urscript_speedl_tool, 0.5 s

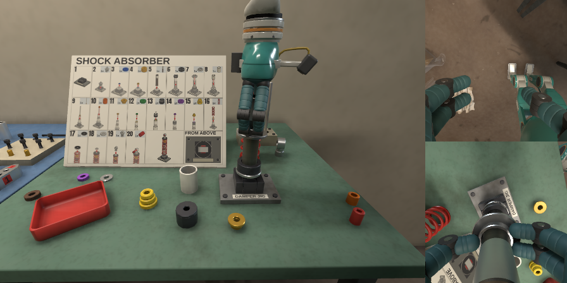R 77 134 343, 0 100 0, -31 0 -95, 31, tips 0 -26 130, 12 21 130, -12 23 131. L -361 -35 -161, 0 100 0, 70 0 72, 60, tips 0 39 145, 12 -38 146, -12 -38 146. Base. Head -46 25. Camera 275, 0 42 91, 100 0 0

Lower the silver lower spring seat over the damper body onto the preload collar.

speedl(in_tool([0.001, 0.000, 0.043, 0.00, 0.00, 0.00]), a=5) # right
rq_move(223) # right
set_thumb([0.000, 0.000, 0.000]) # right
set_index([0.000, 0.000, 0.000]) # right
set_middle([0.000, 0.000, 0.000]) # right
speedl(in_tool([0.000, 0.000, 0.000, 0.00, 0.00, 0.00]), a=5) # left
rq_move(134) # left
set_thumb([0.000, 0.000, 0.000]) # left
set_index([0.000, 0.000, 0.000]) # left
set_middle([0.000, 0.000, 0.000]) # left
set_base([0.000, 0.000, 0.000])
set_head([0.00, 0.00])
